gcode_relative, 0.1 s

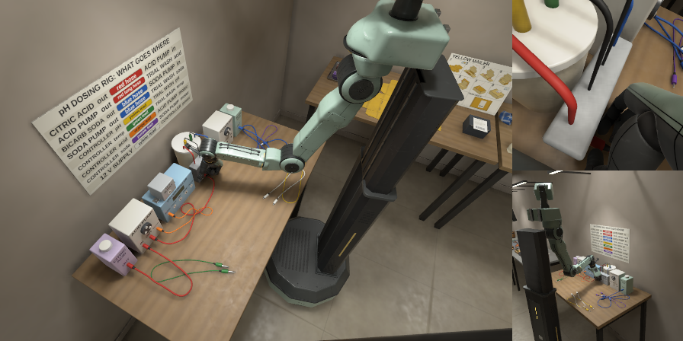R 624 5 902, 32 33 -89, -27 -87 -42, 12, tips 22 34 129, 23 79 131, 8 52 89, -13 48 79. Base. Camera 260 764 1976, 9 -62 -78, -98 -18 3

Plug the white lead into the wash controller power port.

G91 G1 X-2.4 Y-0.9 Z2.9 A0.0 B0.0 C0.0 S11.9
